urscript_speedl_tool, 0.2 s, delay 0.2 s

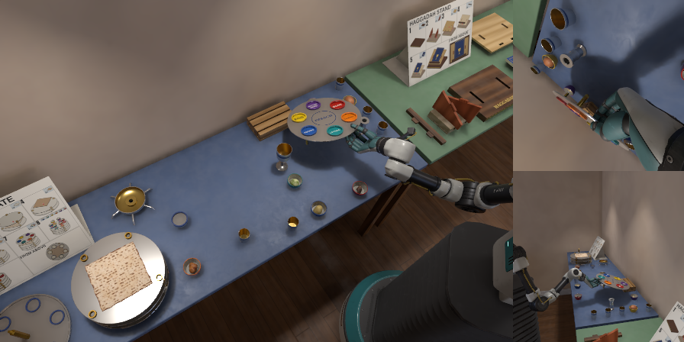R 385 1096 874, -68 -8 73, -1 99 10, 0, tips 16 39 124, 18 53 124, 3 53 125, -12 50 120, -27 57 109. Base. Camera 1268, 2 85 53, 100 -2 0

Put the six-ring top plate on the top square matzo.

speedl(in_tool([-0.083, -0.059, 0.105, 0.05, 0.42, 0.00]), a=5)
rq_move(255)
set_thumb([-0.010, -0.002, -0.002])
set_index([0.000, 0.000, 0.000])
set_middle([0.000, 0.000, 0.000])
set_ring([0.000, 0.000, 0.000])
set_little([0.000, 0.000, 0.000])
set_base([0.000, 0.000, 0.00])
